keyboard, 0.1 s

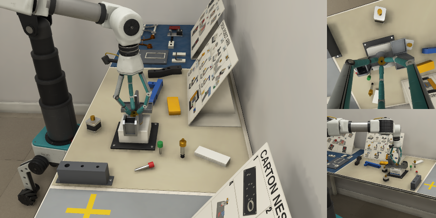R -107 574 877, 0 100 0, 75 0 66, 22, tips 0 -18 199, 15 8 199, -15 9 199. Base. Camera 686, -1 55 84, 100 1 0

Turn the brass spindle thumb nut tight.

> x7 middle 1 0 0
